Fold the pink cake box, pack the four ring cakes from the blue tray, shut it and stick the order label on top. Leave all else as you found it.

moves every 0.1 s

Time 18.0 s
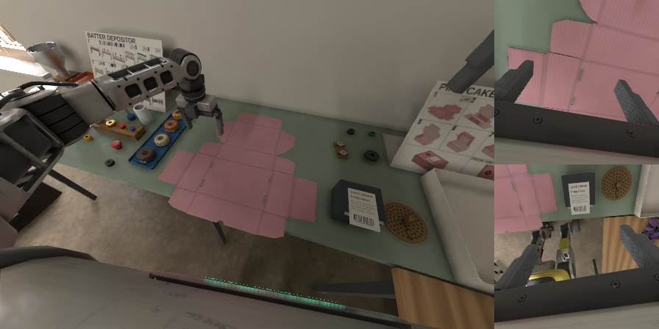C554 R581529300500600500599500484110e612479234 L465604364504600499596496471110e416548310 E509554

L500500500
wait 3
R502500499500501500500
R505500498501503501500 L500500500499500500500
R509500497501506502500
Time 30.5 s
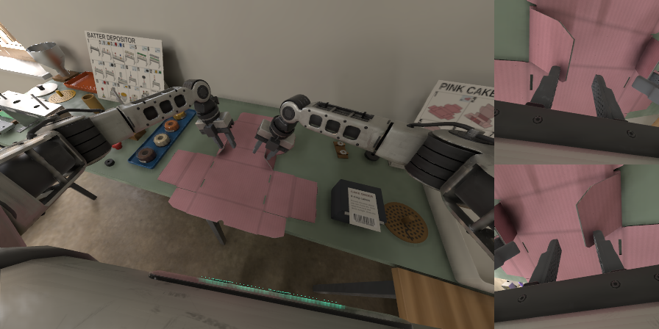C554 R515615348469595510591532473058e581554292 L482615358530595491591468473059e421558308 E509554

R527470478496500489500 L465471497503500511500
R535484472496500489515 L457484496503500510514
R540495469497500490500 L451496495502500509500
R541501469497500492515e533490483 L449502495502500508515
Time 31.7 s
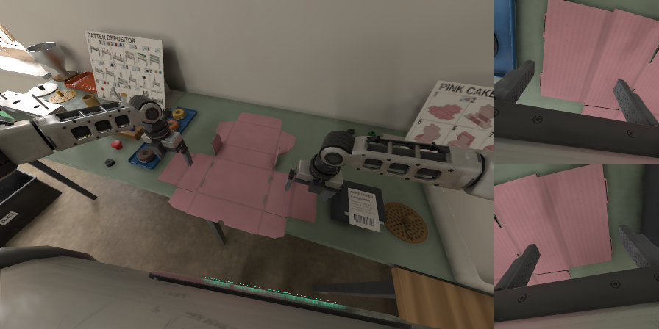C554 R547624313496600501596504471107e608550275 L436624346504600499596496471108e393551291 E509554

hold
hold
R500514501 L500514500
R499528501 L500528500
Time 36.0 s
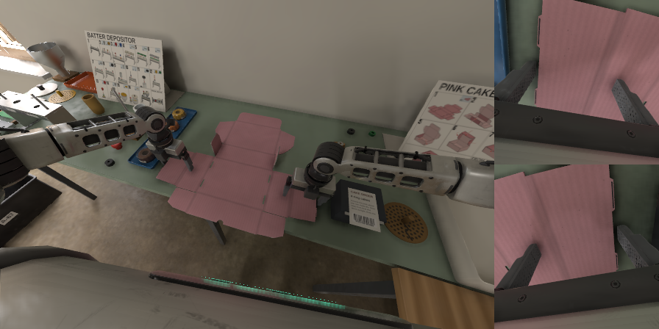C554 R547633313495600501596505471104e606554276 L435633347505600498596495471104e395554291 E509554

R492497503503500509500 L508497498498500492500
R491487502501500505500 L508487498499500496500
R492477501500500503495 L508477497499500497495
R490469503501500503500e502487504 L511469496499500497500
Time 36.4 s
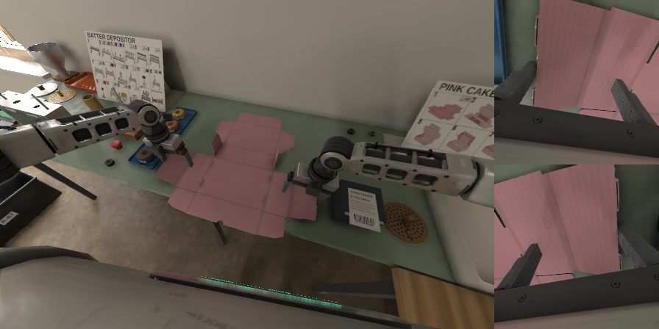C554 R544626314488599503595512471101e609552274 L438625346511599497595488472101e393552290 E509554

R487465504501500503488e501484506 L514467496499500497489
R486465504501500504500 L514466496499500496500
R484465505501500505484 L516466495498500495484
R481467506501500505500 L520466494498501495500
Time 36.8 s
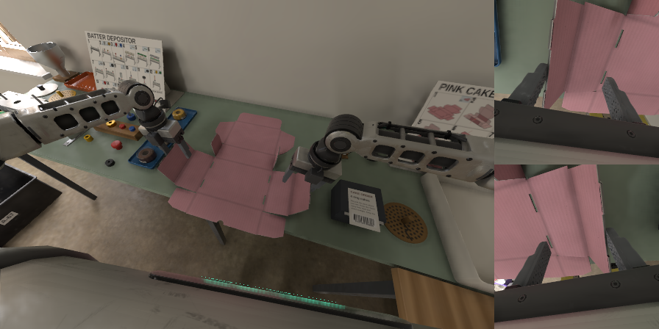C554 R538611316483598505594518472075e609547276 L444611344517598495594483472075e391548290 E509554

R476468507501500504485 L524468493498501496485
R471474508501500502500 L529474492499500497500e505493509
R466482510501500501488 L534483490499500499488
R465493510 L534493490
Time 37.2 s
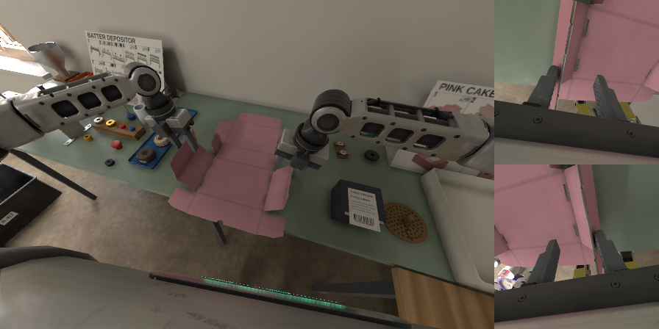C554 R526601320480598506594521472048e603544283 L457601340520598494594479472049e393546293 E509554

R468502510500500501489e473499520 L532502490500500500489
R472508508e477502515 L528508491
R476510507500500500494 L524511493500500499494
R479511506 L521512494
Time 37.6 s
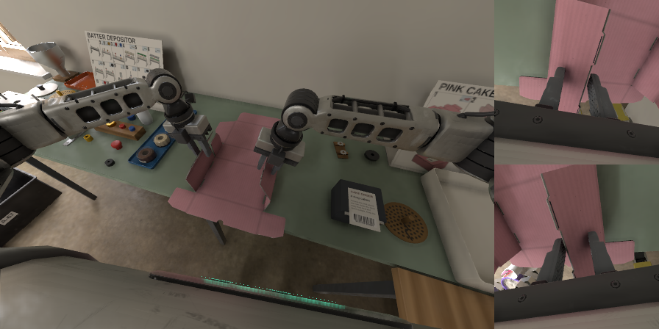C554 R514604323480598506594521472032e592545290 L468604337520598494594479472032e398549298 E509554

R485508505500500500506 L516508495500500500506
R501490499500500499500 L499489500500500501500
R517470492500500498521 L481470502500500502525
R519465479499500496500 L472465493501500504500
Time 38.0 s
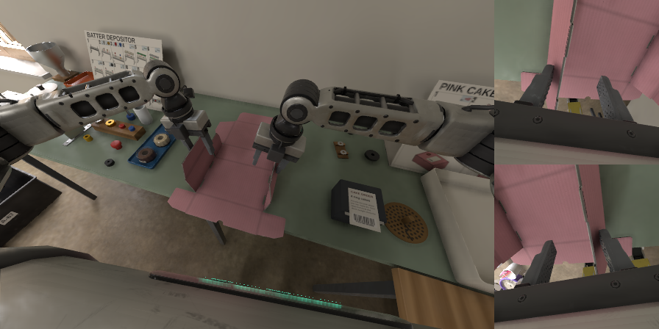C554 R516597321482598506594519471059e591543291 L465597336518598495594482472060e398547298 E509554

R513475465498500495517 L470475478502500505517
R506489455498500494500 L470490466502500506500
R502501451498500495517e502496499 L472502460501500505516
R500515453498500495500e499504500 L475515460501500505500
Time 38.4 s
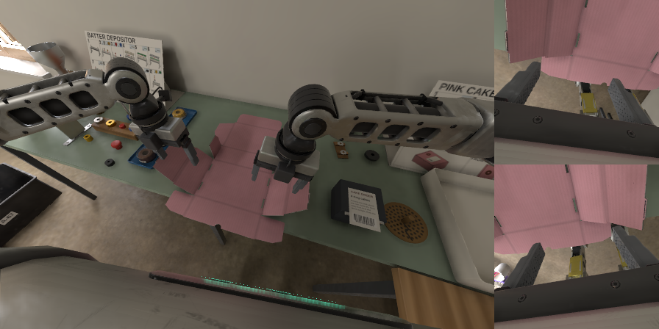C554 R518594302490599503595511471093e595539290 L453594322510599497595490471093e387542288 E509554

R500526460499500495507 L479526466501500505508
R500538475499500496500 L487538480
R500548491499500498508 L495548493500500502507
R500552499499500499500 L499552500500500502500
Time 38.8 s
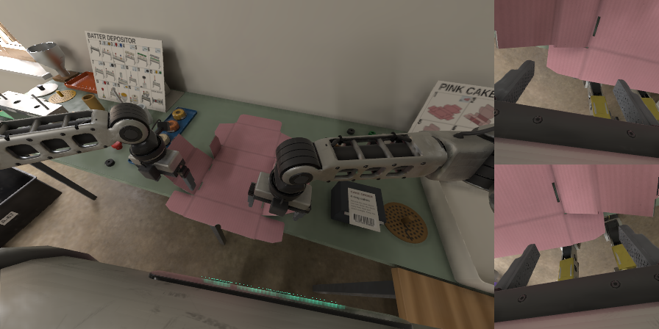C554 R518612293495600502596505471108e593548289 L449612314505600498596495471108e383544280 E509554

R501549500499500499500 L501549501500500502500e508517506
R501530500 L500530500e505509504
R500510500 L500510500
hold
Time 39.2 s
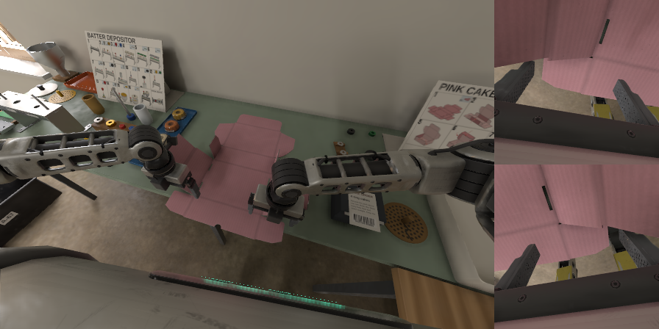C554 R518622293496600501596505471108e591554287 L449622314504600498596496471108e385548282 E509554

R500500500 L500500500
R500501499
R497504493 L497504495500501500500
R495509488500501499500 L496509490
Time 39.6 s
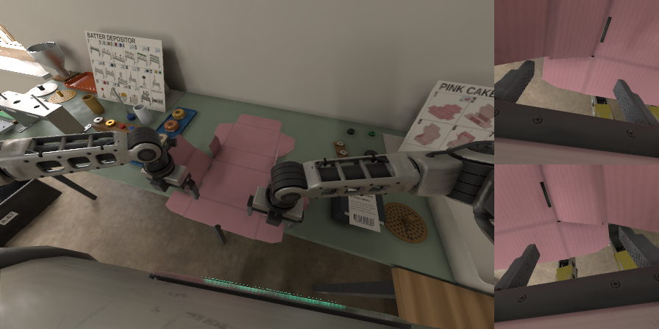C554 R517624291496600501596505471108e591555287 L448624313504600498595496471108e385548281 E509554

R496519491 L497520492
R499528497500500500500e495512497 L499528497
R500527500e497510497 L500527500
R500520500e498508497 L500520500
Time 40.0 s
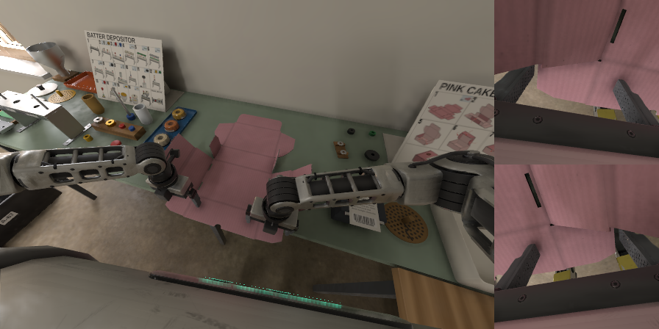C554 R517633290496600501595504470108e588560286 L447633312504600498595496471108e386552281 E509554

R500510499 L500510500
R500508499500500501479 L500507499500501499480
hold
L501506499499500499500
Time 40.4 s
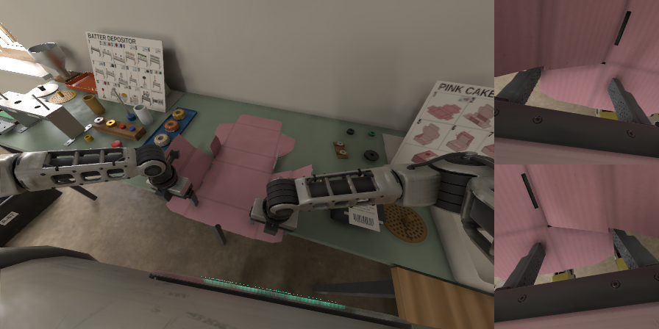C553 R517634290497600502596503471091e588560286 L446634313503600500595497470091e386552281 E509554

hold
L503506498
hold
R496507501499500502506 L503506498499500499506
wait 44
R495506501500500501500 L504505498499500500500
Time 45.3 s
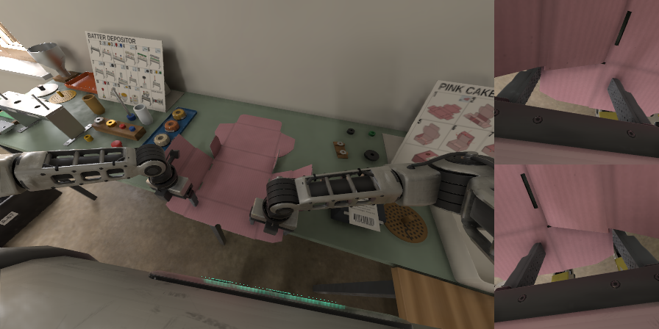C553 R517634290497600501596503471091e588560286 L446634313503600500595497470091e386552281 E509554

R495505501499500498500 L505504497499500502500
R494502502497501493500 L505502497501500508500
R494499502495501486500 L506499497503500514500
R493497502494500483500 L506497497504500516500
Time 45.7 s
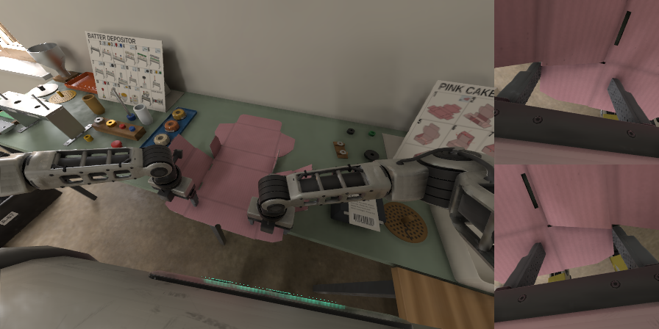C553 R517632290508600498595491471091e582560289 L446632312491600503595510470091e389554284 E509554

R492497502494500483490 L507497497504500516504
R492497503495500484500 L508497496504500516500
R491497503496500485500 L508497496504500515500
R492497503497500491496 L507496497502501509500
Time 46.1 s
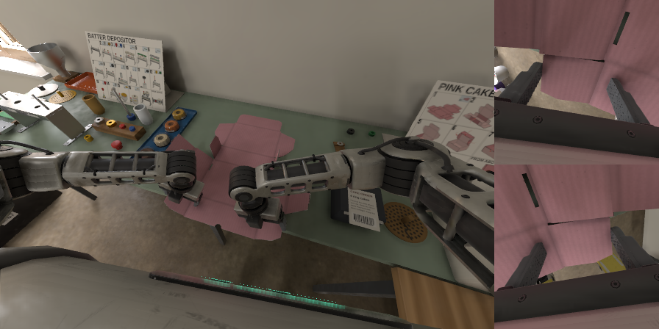C553 R516629290534593490589464472087e567559294 L447629312466593511589536473088e398560292 E509554

R494496502499500499517 L505495497499501501516
R497498501502500505500 L502497498498501495500
R502501500502500506500e513496499 L497500501498500494500
R503500499501500505500 L496500502498500496500
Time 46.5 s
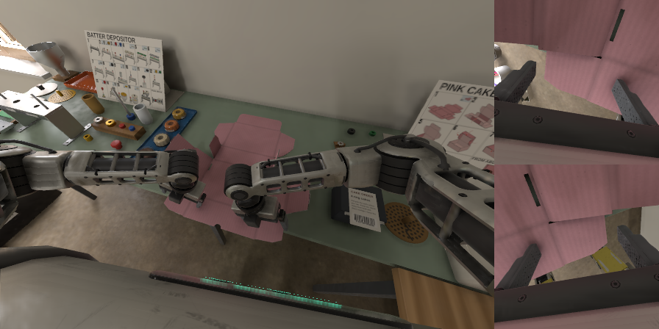C554 R516628290532594490590466472104e568558294 L448628311468594510590534472104e397559291 E509554

R502500499 L499500501499500498500
hold
hold
hold
hold
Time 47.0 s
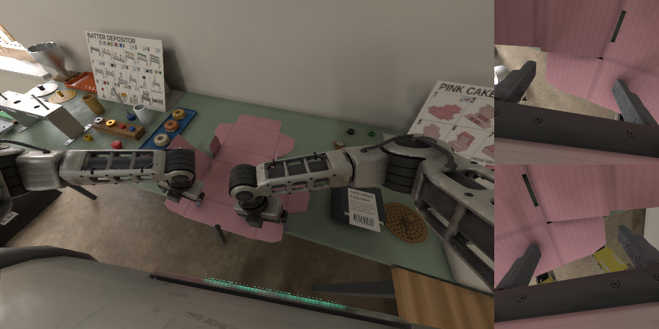C554 R516628290530595490590468472104e570558294 L448628312469595509590532472104e396559290 E509554

R502505500502500506500 L497505500498500493500
R503508500505500513500 L495509501496500486500
R503510499506500517500 L496509501495500484500
R500509499505500517500 L499509500495500484500
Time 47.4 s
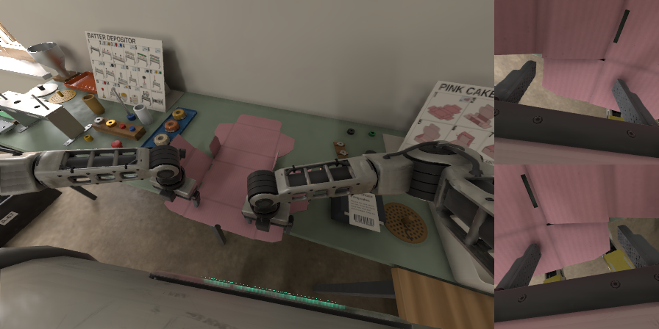C554 R517631290512599496595487470104e579559291 L446631312487599504595513470104e390555285 E509554

R500508500505500517500 L501508500495500483500
R499506501505500516500 L501506499495500483500
R495502502504499513500 L505501499496500487500
R492497503503499510500 L508498498497500491500
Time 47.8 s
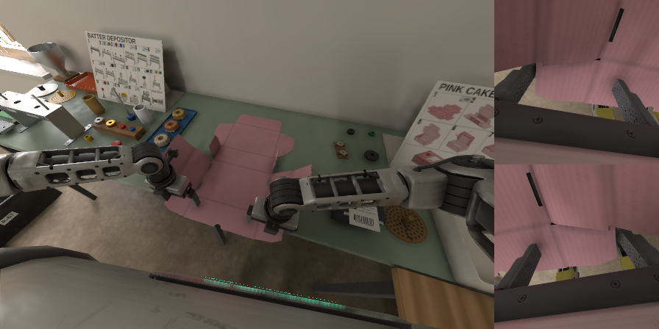C554 R516632290491600503595510471104e590561285 L448632311509600497595491470104e385552280 E509554

R492492503502500506500 L508492498498500494500
R493487502501500503495e500493504 L507486497499500496496
R490480503 L510480496
R485475504500500502486 L515478494499500498486e500493505
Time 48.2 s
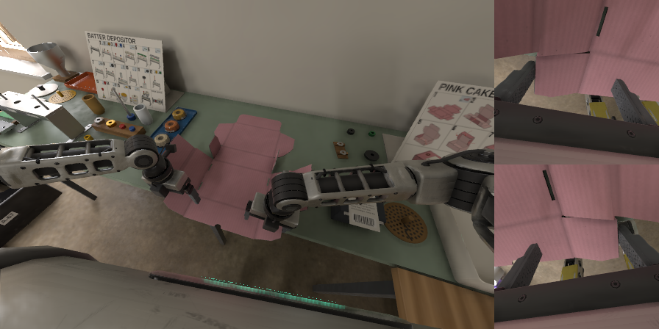C554 R513626291488599504595513471089e591558285 L450625311512599496595487471090e384549279 E509554

R481476506 L519478494
R480480507500500501481 L520480494500500499481
R478484507501500503500 L522484493499500497500
R476490507502500506482 L523490492498500495482
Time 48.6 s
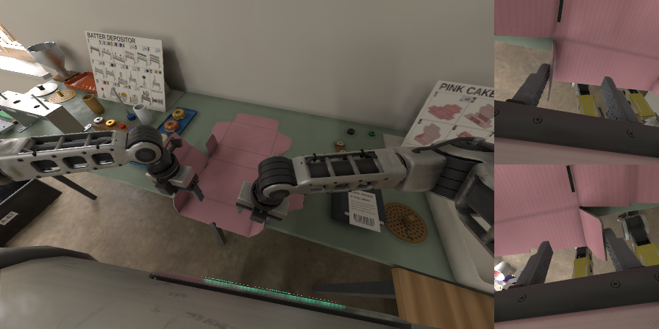C554 R504618294484599505594517471055e586556289 L459618308516599495594483471056e385548282 E509554

R477498507503500509500 L523498493497500492500
R479506506504500510484 L521505494497500489484
R483513505504500511500 L518513495497500488500
R486518504503500511492e505513491 L514518496497500489492
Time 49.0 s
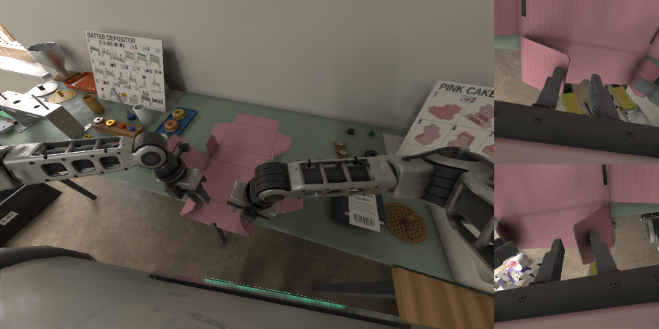C554 R496621296469595510590532472028e584560288 L468621305531595491591468472028e387551282 E509554

R489522504503500510500 L511521496497500491500
R492522503502500508500 L508522497498500493500
R495519501501500504500 L505519498499500496500
R498515501 L503514499
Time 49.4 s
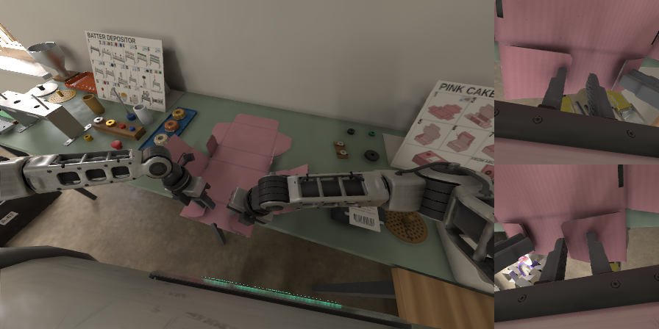C554 R493629297461591512587541473027e585566284 L471629304539591488587459473028e388555281 E509554

R499509500 L502508500
R501502500 L500503500500500500497
R507483500499500497500 L493486501500500502500
R514462500498500494503e507475512 L486465501501500505495
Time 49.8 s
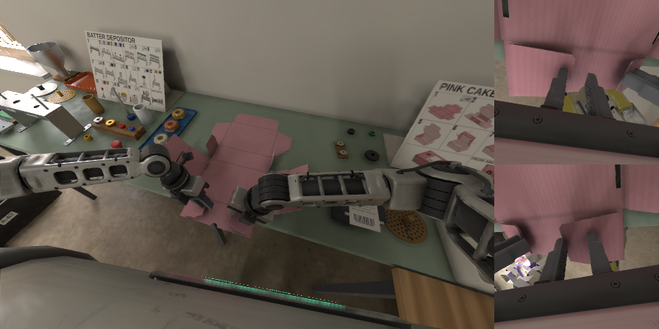C554 R495625297464592511588538473028e585565284 L469625304536592488588462473020e387554281 E509554

R519451504498499491500e506465516 L475455498503500509500
R521455509498497489509e503463516 L469459493502501513492
R513470512501491491500e499473512 L469473488499501516500
R502486514504486495515e494483509 L472486484495501517495
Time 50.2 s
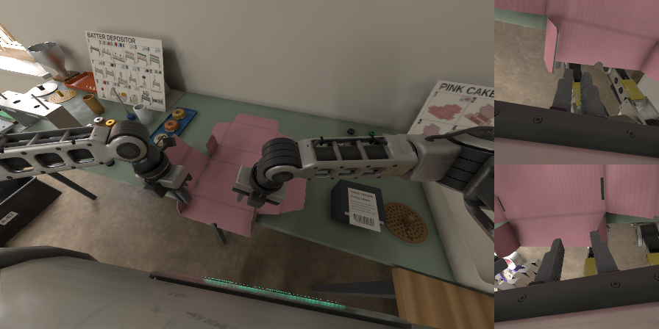C554 R501610301475596509594527481042e587552291 L457610301518598489594480471005e382545278 E509554

R494496514506483498500 L476496481492502517500
R492500514507483499506 L480503481491502517495
R491501513507483500500 L486517485493501514500
R491502512507482501505 L490528491495501510500
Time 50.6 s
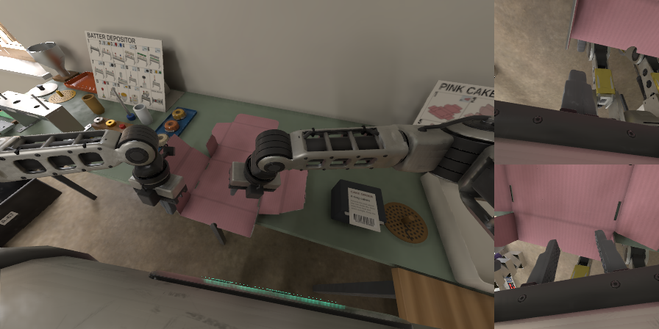C554 R497609307473595512596526508054e584549293 L449614294496598478596497471000e384547281 E509554

R491502512507482500500 L494522495497501506500
R491502513507483500506 L498508498
R491502513507483501500
R491502512508483501506
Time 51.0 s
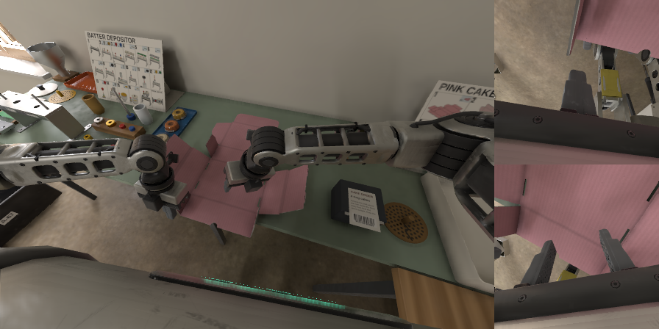C554 R494610313469594514590525536066e582548294 L448618293492597477595500470000e386550282 E509554

R491502512508482500500
R491502512507482500506
R491502512507483500500e493494504
R491502512507483500506
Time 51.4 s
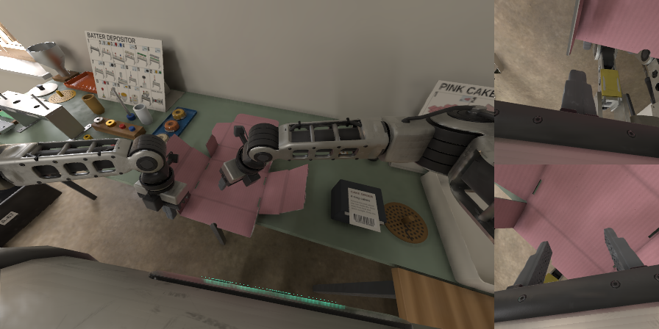C554 R490611318465592516577519560078e579546296 L448618293492597477595500470000e386550282 E509554

R491501512507483500500
R491501512507483501506
R491502513507482501500
R491502512507482500506
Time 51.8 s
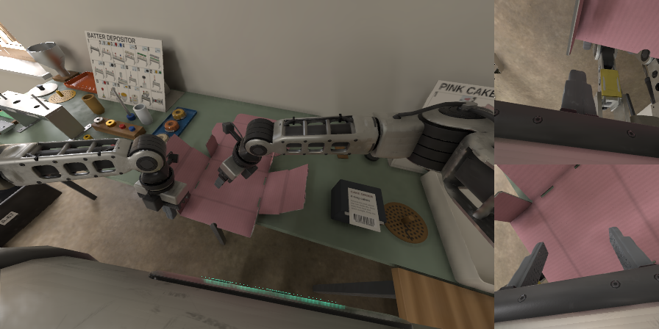C554 R486612323460590515559512580090e576546297 L448618293493597477595500470000e386550282 E509554

R490502512507483500500
R490502512507483501506
R489505512507483501500
R486511513507484500500
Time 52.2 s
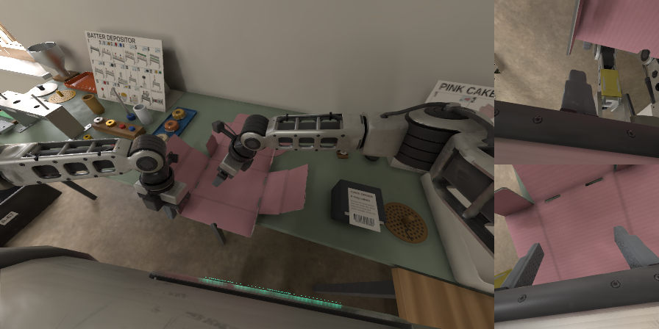C554 R481614328456589514536504593096e572546297 L448618293492597477595500470000e386550282 E509554

R480524512505489500500
R476534509502495500500e467519499
R484525505501499500500
R494509502
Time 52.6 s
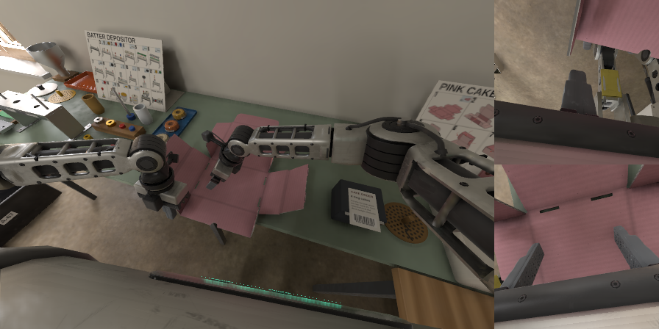C554 R474624332455588513529501596096e561552297 L448618293493597477595500470000e386550282 E509554

R500501500
hold
R500503500 L499501501
R495512503 L497504502
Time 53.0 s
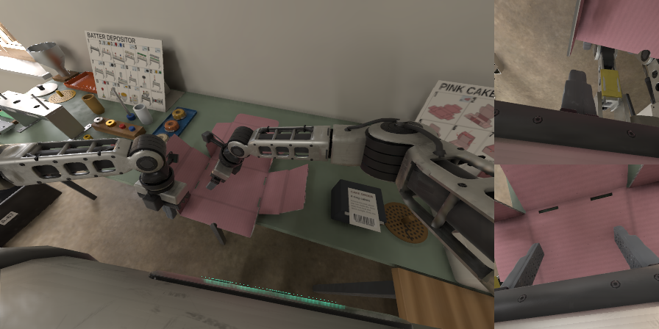C554 R473625332455588514530500595096e561553297 L448618293493597477595500470000e386550282 E509554

R491522506 L496508504
R493522504 L494511505
R498517501 L495510505
R500512500 L498506505
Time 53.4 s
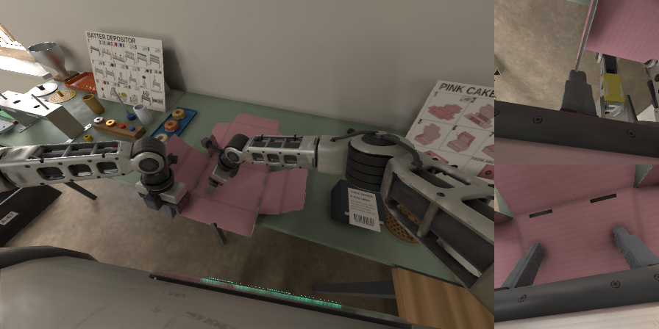C554 R471632334455588514530500595095e556558295 L446622295493597477595500470000e386550282 E509554

R501512500 L501503505
L502500508
L502497511501500499500
L503494513502500499500
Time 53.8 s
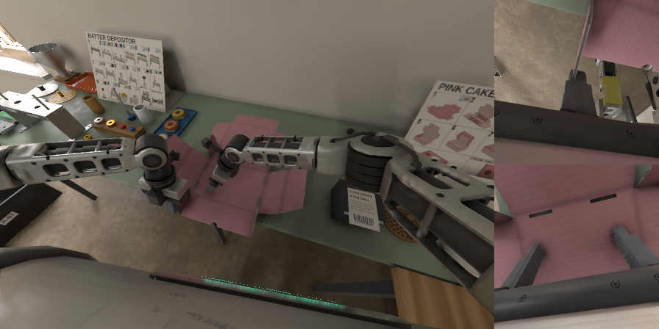C553 R471632334454588514530500595095e555558296 L447622299493597478595500470000e386551283 E509554

L503490514503500499500
L505486519504500498500
L506485523505500498500
L508486527506500498500e504494509
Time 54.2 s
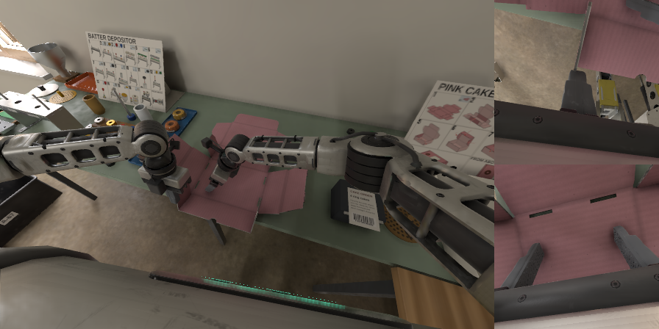C553 R471632334454588514530500595095e556558296 L449616305494598482595500470000e387549285 E509554

L509489531507500498500
L510494534507500497500
L510499534507500497500
R501512499 L509505533506500498500
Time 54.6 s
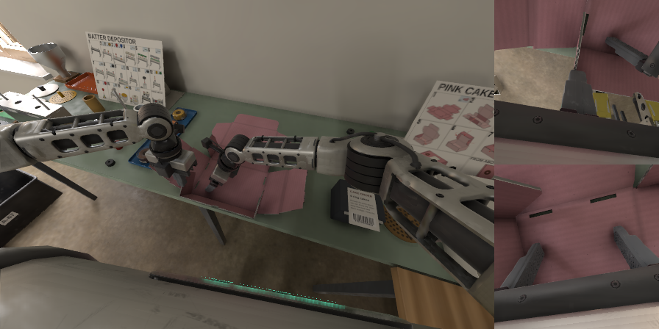C553 R471632334454588514530500595095e555559296 L453613318497600492595500470000e390549290 E509554

L508509530506500498500
L506512524505500498500
L505510519503500498500
L506493520502500499500
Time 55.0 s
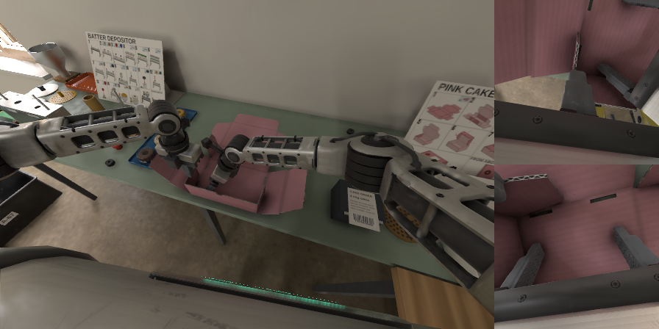C553 R471632334454588514530500595095e555558296 L455615327499600497595500470000e394551293 E509554

L508476528503500499500
L512479540505500498500
L515493550507500498500
L516500555508500498500e525501521
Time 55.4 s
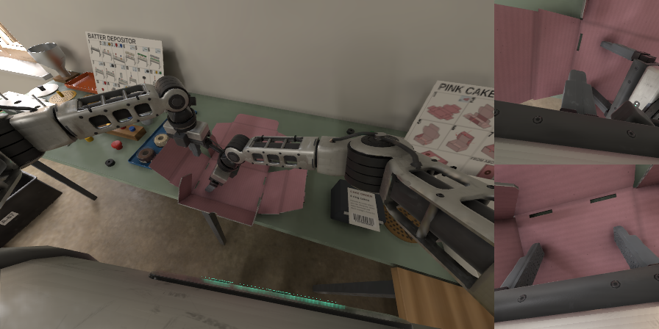C553 R471632334454588514530500595095e555558295 L461608345502600506595500470000e400550299 E509554

L516501556508500498500e526500520
L516501555508500497500e527500519
L516502555508500497500
L516505554508500498500
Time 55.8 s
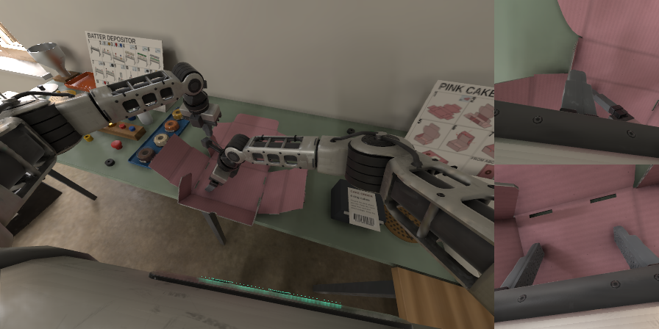C553 R471632334454588514530500595095e556558296 L468608368506598516595500470000e412550307 E509554

L515513550508500498500
L510530533506500498500
L503543515
L500533504
